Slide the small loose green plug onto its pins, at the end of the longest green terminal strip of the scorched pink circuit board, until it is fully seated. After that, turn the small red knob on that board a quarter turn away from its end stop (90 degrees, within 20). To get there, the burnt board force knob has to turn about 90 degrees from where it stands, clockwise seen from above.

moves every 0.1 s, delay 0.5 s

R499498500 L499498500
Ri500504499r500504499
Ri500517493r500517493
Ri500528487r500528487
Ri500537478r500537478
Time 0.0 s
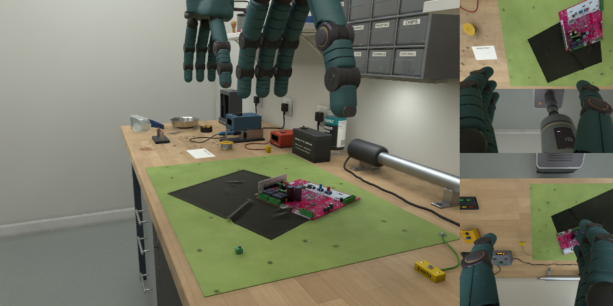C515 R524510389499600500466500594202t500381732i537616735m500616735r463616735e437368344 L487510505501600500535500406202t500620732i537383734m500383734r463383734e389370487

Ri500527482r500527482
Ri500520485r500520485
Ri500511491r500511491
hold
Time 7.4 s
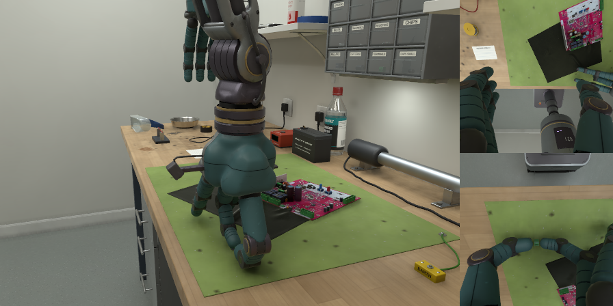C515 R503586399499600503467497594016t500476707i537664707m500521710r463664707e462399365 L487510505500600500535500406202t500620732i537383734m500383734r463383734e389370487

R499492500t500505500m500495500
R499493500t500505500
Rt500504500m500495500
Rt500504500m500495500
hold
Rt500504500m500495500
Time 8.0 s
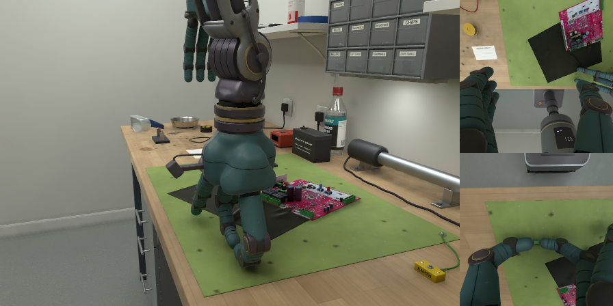C515 R503584399499600503467496594012t500479708i537664707m500519710r463664707e462398365 L487510506500600500535500406202t500620732i537383734m500383734r463383734e389370487

Rt500500499m500499500
Rt500501498i500497503m500497498r500497503
Ri500492507r500492507
Rt500503499i500490508m500496498r500490508
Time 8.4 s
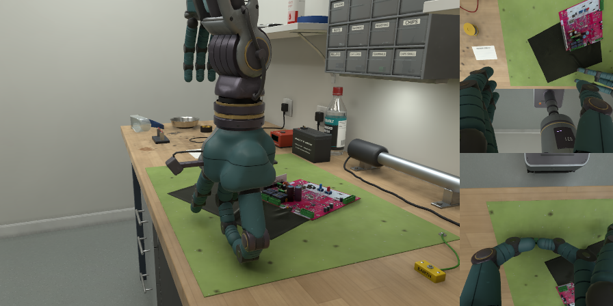C515 R503584399499600503467496594002t500483708i537664707m500513710r463664707e461398365 L487510506500600500535500406202t500620732i537383734m500383734r463383734e389370487

Rt500503499i500491508r500491508
Ri500491507r500491507
Ri500491507r500491507
R499497500i500495504r500495504
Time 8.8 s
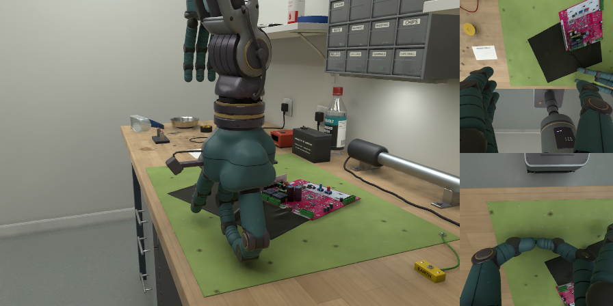C515 R503584399499600503467496594002t500483708i537662709m500513710r463662709e461398364 L487510506500600500535500406202t500620732i537383734m500383734r463383734e389370487

R499492499
R499484500
R500474501500499500500i500501499r500501499
R502466505
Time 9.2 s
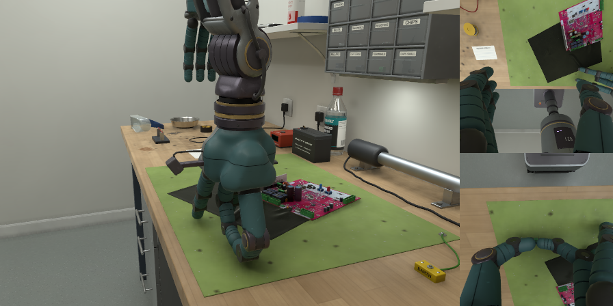C515 R503584399499600503467496594002t500483708i537650719m500513711r463650719e461398365 L487510506500600500535500406202t500620732i537383734m500383734r463383734e389370487

R508465516500496500500
R515470530500494500500
R520482541499492500500
R524492547499491500500
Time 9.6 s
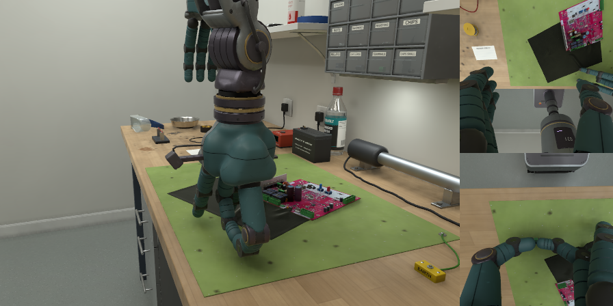C515 R503579399499600503467496594002t500483708i537648720m500513711r463648720e459394363 L487510506500600500535500406202t500620732i537383734m500383734r463383734e389370487

R524499549499490500500
R525499548500490500500
R524498548500491499500
R524498547500491498500
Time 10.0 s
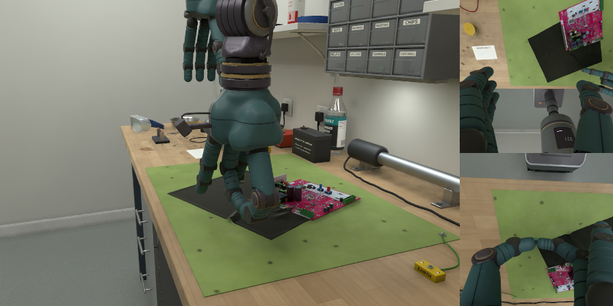C515 R508567409499600504460496591002t500483708i537645722m500513711r463645722e456390364 L487510505501600500535500406202t500620732i537383734m500383734r463383734e389370487

R523500548501491498500
R523503545501491498500
R519510536501493498500
R513516525501495498500
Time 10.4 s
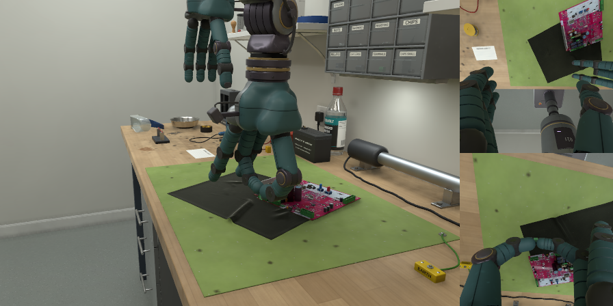C515 R518567428497600501447497585002t500483708i537645722m500513711r463645722e461401374 L487510506501600500535500406202t500620732i537383734m500383734r463383734e389370487

R506519512501497498500
R503517504
R500513499
R500508498
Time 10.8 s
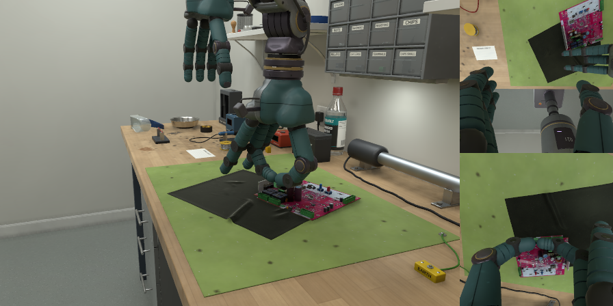C515 R527569447497600500437498578002t500483708i537645722m500513711r463645722e464413385 L487510506501600500535500406202t500620732i537383734m500383734r463383734e389370487

R499503499
hold
hold
hold
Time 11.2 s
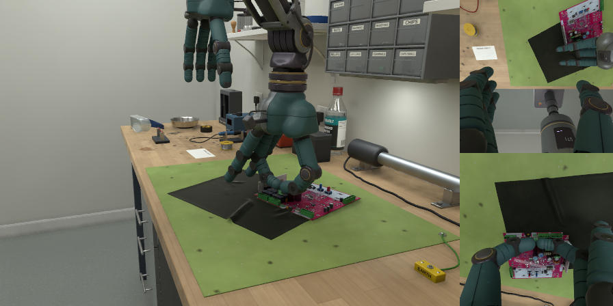C515 R529576450498600500435498576002t500483708i537645722m500513711r463645722e466421388 L487510506501600500535500406202t500620732i537383734m500383734r463383734e389370487

hold
hold
R499498498
hold
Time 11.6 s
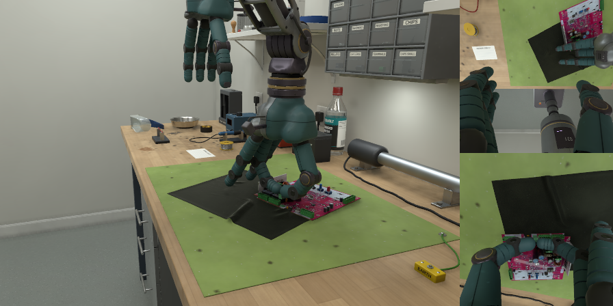C515 R529578450498600501435498576002t500483708i537645722m500513711r463645722e466421388 L487510506500600500535500406202t500620732i537383734m500383734r463383734e389370487

R499498498
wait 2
R499501499
R499503498
R499505498
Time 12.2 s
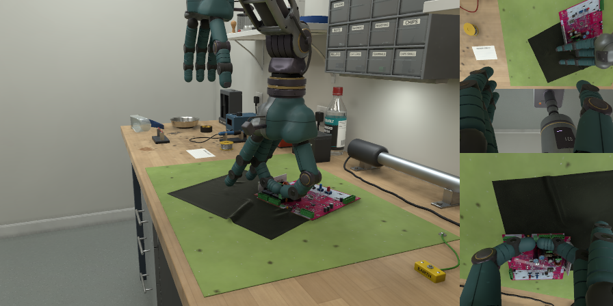C515 R529578450499600501435498576002t500483708i537645722m500513711r463645722e466421388 L487510506500600500535500406202t500620732i537383734m500383734r463383734e389370487

R500504499
R499503499
R499501499
hold
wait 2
